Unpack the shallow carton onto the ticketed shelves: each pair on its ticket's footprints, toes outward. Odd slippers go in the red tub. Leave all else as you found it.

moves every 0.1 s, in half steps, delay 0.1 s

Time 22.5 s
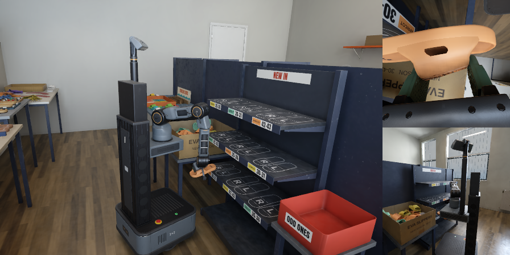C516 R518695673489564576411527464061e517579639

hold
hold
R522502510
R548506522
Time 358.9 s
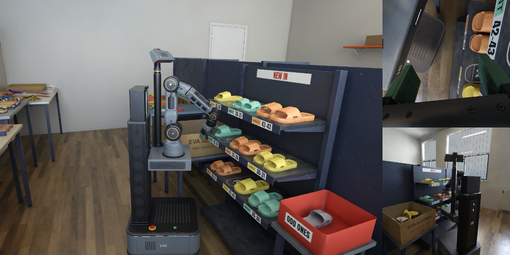C516 R529631669483591538580490559092e469538649

R480482560492510497500
R493492523
hold
hold
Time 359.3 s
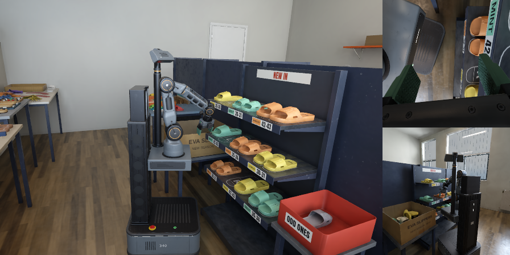C516 R526628679486593534583492555092e461539646

hold
hold
R486490542496502497500
R472478582493506494500
R465472600494506492500
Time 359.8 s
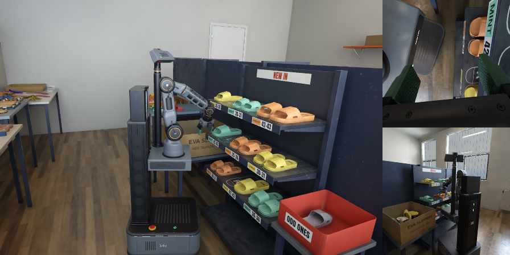C516 R525627682487594533584492554092e460539645

R466474602497504493500
R464474607498500492500
R462474613499498494500
R459476616502498495500
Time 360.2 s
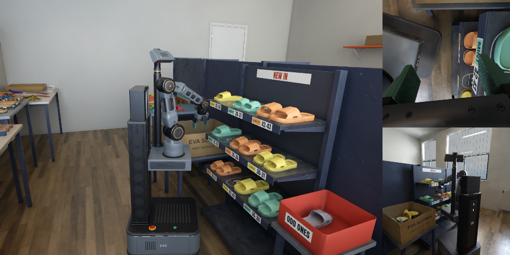C516 R518622704494596529584490553092e462540639

R458480619502498495500
R462482622502498495500
R471486626502500495500
R488494627502502495500
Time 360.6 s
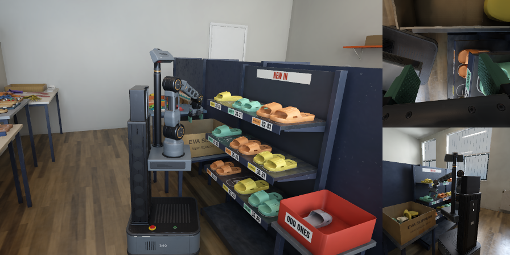C516 R509617729497596528583486554092e472538646

R503500629500506496500
R509506628500508496500
R511514627502508495500
R511524623504508494500
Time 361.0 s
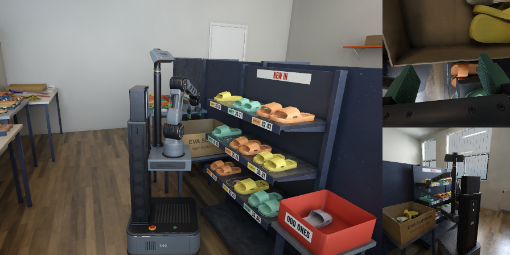C516 R509617756502596528584484551092e480541667

R510534621503508496500
R510544617503508496500
R511554614505508497500
R515568603505508497500
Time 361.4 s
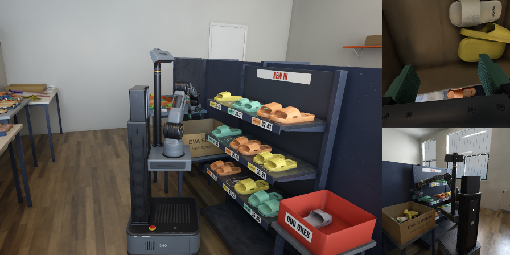C516 R511624781507596528587481546092e485551690

R519582593504508500500
R527594578504506500500
R539604561504506500500
R552612540
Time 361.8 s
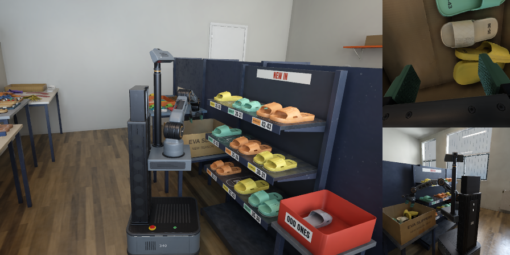C516 R515640801509595530589479541092e489568708

R561616522504502500500
R562610506
R558598497502502499500
R541578498
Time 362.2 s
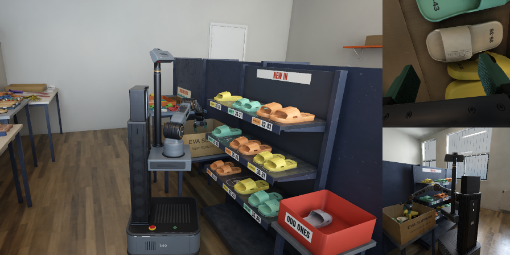C516 R526664807509594532590479538092e497585717

R524556504
R509530505
hold
hold
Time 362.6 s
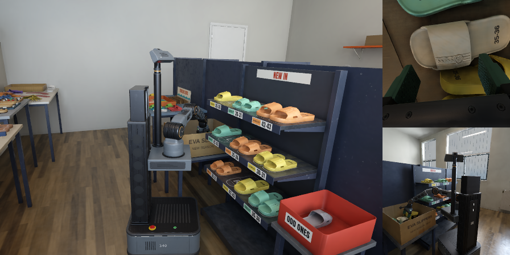C516 R532677808509594532590478538092e500595720

hold
R508514507501498502500
R514530516
R515538517501498502500
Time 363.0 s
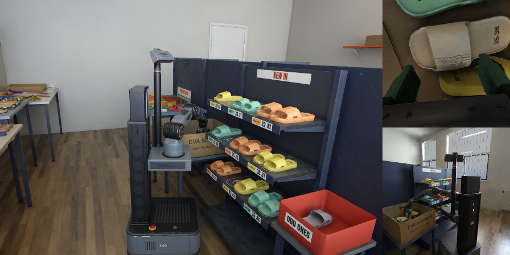C516 R533677808509594532590478538092e501596720

R510534517503498501500
R508530512
R504528509
R502520508
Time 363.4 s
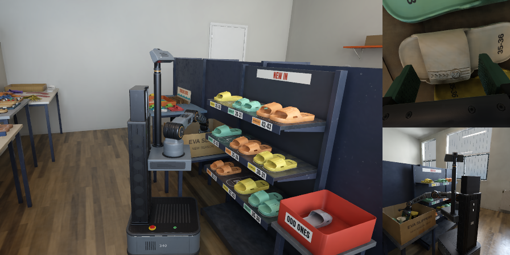C516 R535685812507594533590479539092e502608722

R501516506
hold
hold
hold
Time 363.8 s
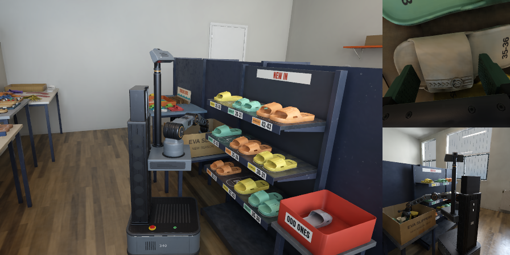C516 R536689813508594533590479539092e502614722

R500500500500498500460
R500500500500498500460
R500500500500500500460
hold
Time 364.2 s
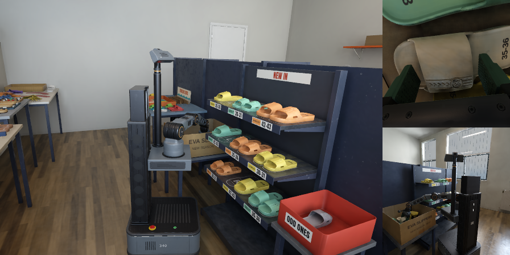C516 R536689813507594533589479540092e503614722

hold
R499500498500500500460
R499500498500500500460
R500500500500500500490
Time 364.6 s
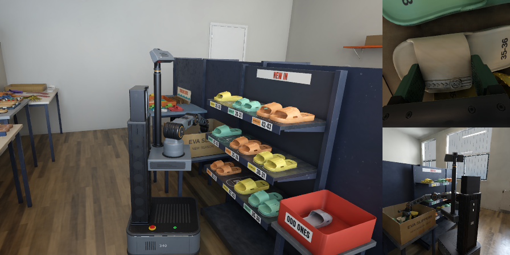C516 R536689813507594533589479540071e502614722

R498496501500500500490
R488482503500500500490
R476462505
R466448507
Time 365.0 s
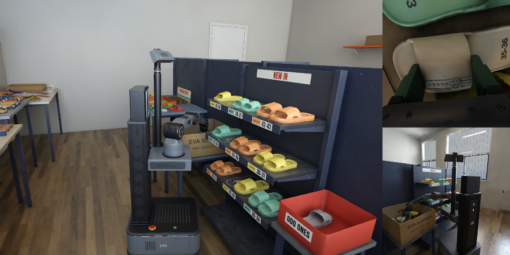C516 R534686813507594533589479539070e502612722

R461446507
R473464504
hold
hold
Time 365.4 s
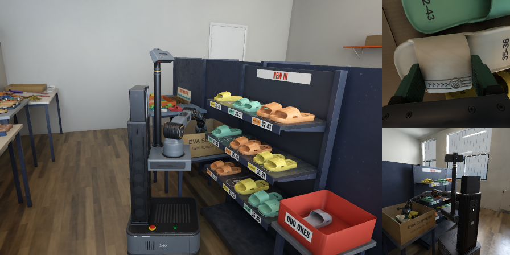C516 R528677814508594533589479540070e498602722

hold
R497470499
R493440499
R489410501
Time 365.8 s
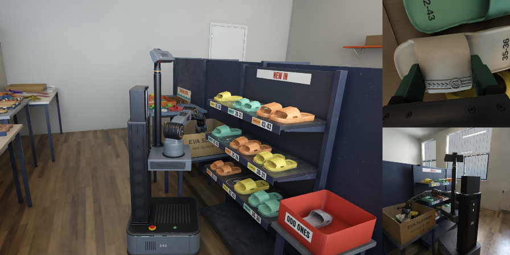C516 R527673814507594533589479540070e498601722

R488396499
R489380494
R490372487502502499500
R497370479
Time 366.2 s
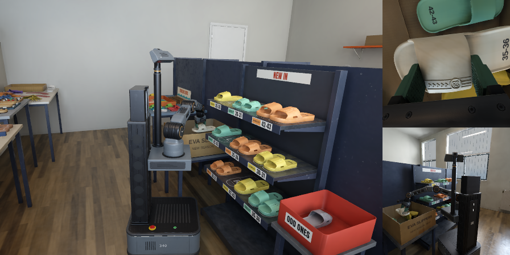C516 R525650814508594534589479539070e496588719

R504370471503502496500
R514376465503502496500
R520378458505504497500
R527384450507504497500
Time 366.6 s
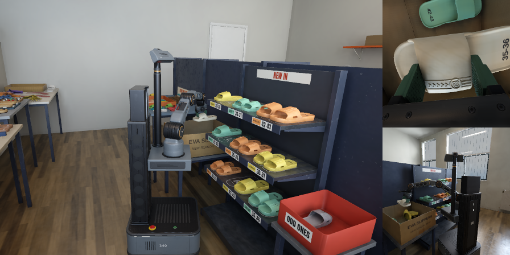C516 R526623807510593536590476537070e494572711

R528386443507504497500
R532390436508506498500
R531390435510506498500
R531392430509508496500
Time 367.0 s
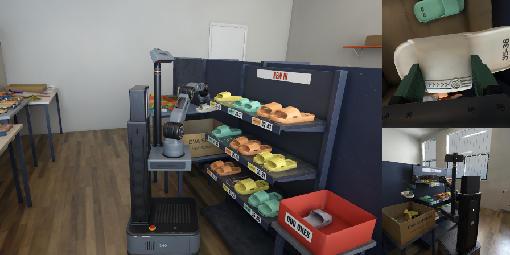C516 R533598794513590541591472532070e493558698

R532394428508510494500
R532396426507512492500
R533398423507514492500
R531400419509514491500
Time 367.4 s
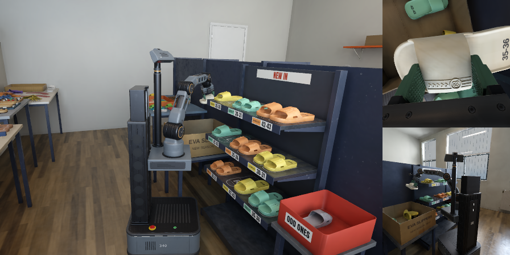C516 R540575779521587546591466523070e491549684

R532402417509516491500
R532404412507516492500
R535408409507516492500
R536414402507516490500
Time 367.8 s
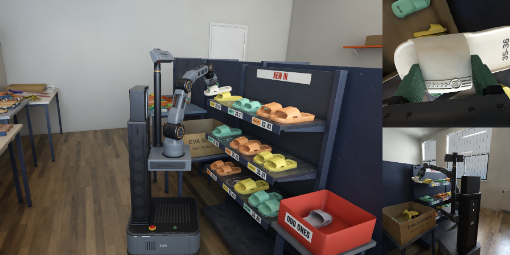C516 R547555760531582548591460510070e488543671

R536420397505516491500
R539430394502518495500
R542442392498520496500
R541454395496518497500
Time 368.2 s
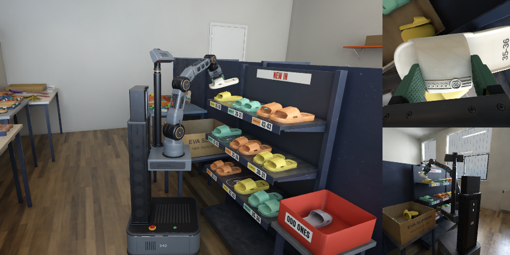C516 R555538738541579546589455497070e484540661

R536466402496518500500
R526478419494516501500
R520486440494512501500
R512494468496506500500
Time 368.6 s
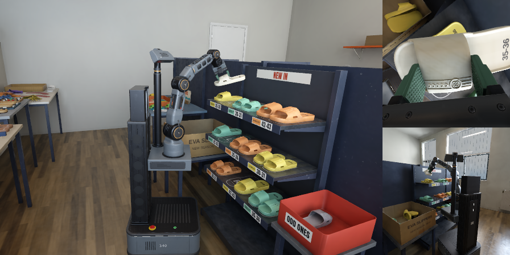C516 R561531718546580538588455488070e483539657

R504498489
R500500500
hold
hold
hold
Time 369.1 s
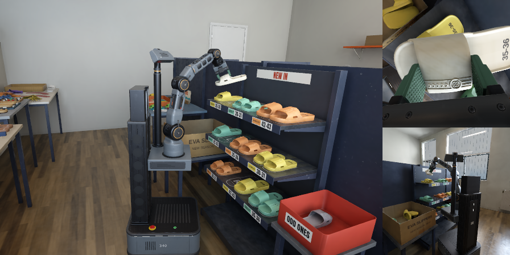C516 R562531716547581536588455487070e484539657

R502500499 B499500498
B497500489
B493500475
R499498498500502500500 B490500461
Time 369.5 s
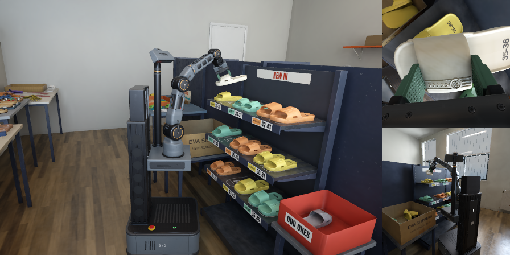C516 R563531714547581535588455485070e483539656

B487501450
R501500497 B485501441
B482501434
B481501429
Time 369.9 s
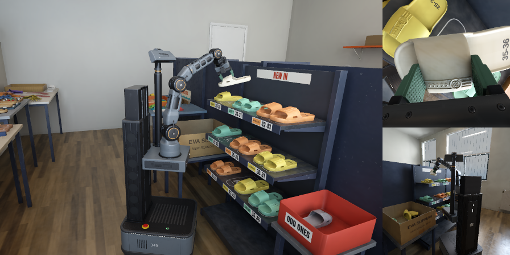C516 R566531696552581527584455471070e479539653

B480501425
B480501424
B480501426
B481501429
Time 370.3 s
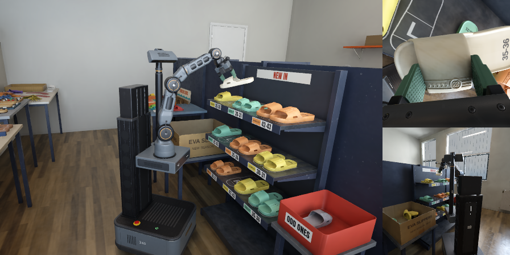C516 R565531671557581515576455453070e471539649

B483501435
B485501443
B487501454
B490501465
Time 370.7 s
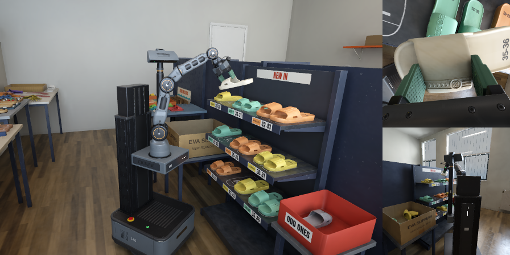C516 R561531651559581504566455439070e463539646

B494500478
R502500501 B498500490
R501500503 B503500496
B510500495
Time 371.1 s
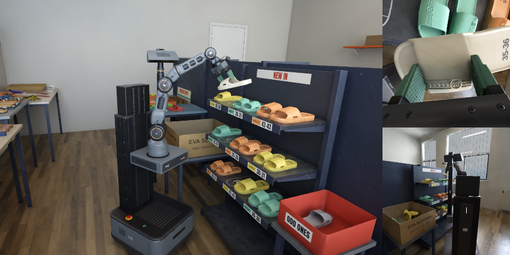C516 R558531645559581500562455436070e460539646

B517500490
B524500484
B531500479
B537499475
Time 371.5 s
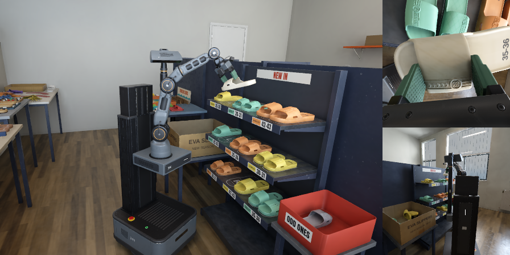C516 R565531637559581498560455434070e465539642

B543499471
B549499469
B554498467
B559498463
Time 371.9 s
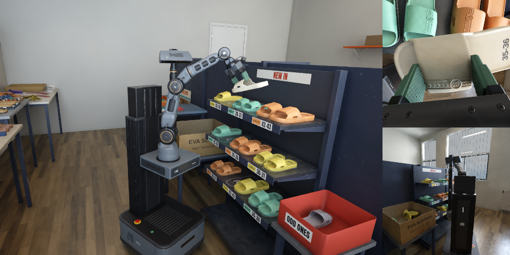C516 R579531615559581493554455429070e479539629

B563498462
B566498460
B569497457
R499498498 B571497456
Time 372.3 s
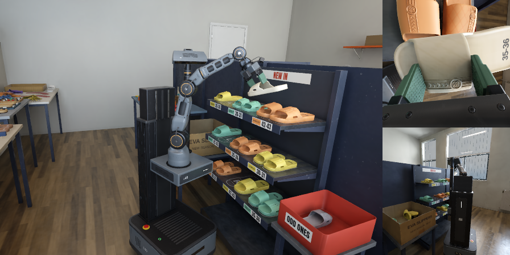C516 R595531581557581487546455423070e497539608

B572497457
B573497457
B573497457
B572497457
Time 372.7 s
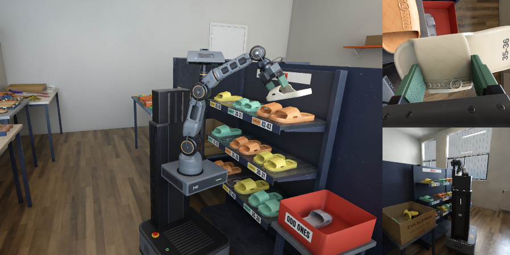C516 R608531541555581479535455418070e515539581

B570497458
B567497460
B564497462
B560497465
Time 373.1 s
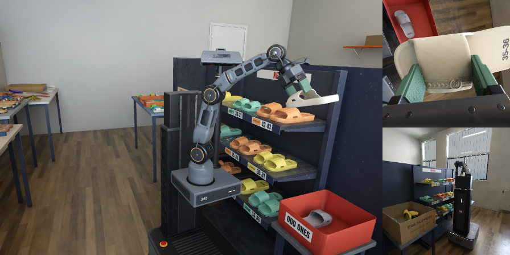C516 R616531501552581472524455414070e529539552

B556498468
B551498472
B546498474
B540498476
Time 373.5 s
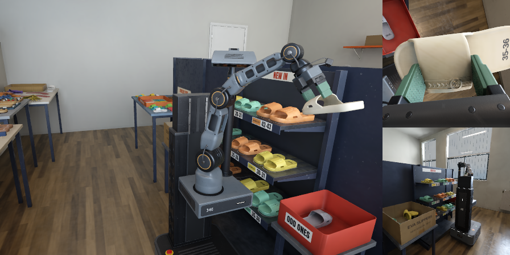C516 R619531470549581467515455412070e537539528

B534499482
R501498504 B527499486
B519499490
B512499492
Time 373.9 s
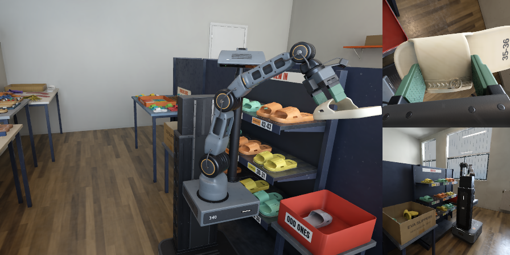C516 R619531452547581465511455411070e541539513

hold
hold
hold
hold
